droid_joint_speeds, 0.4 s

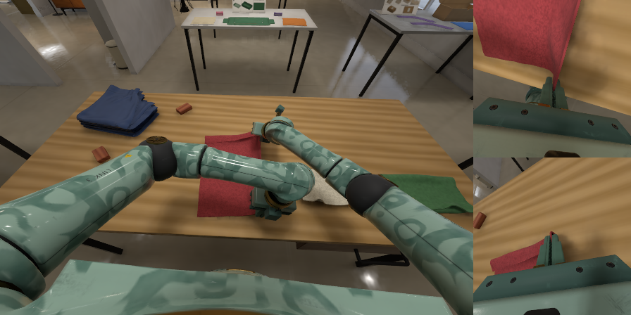R joints 55 9 -61 58 36 -49 -114, 673 -45 896, 69 25 -68, 9 -96 -26, 3. L joints 68 -4 -96 92 109 -124 -39, 308 -50 900, -1 23 -97, 0 -97 -23, 3. Torso joints 392. Base. Camera 122 7 1421, 60 5 -80, 8 -100 0

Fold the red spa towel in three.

[-0.04, 0.09, -0.03, -0.19, 0.20, 0.28, -0.24, 0.96, -0.22, -0.30, 0.01, -0.52, -0.23, 0.01, -0.20, 0.96, 0.004, 0.000, 0.000, 0.000]
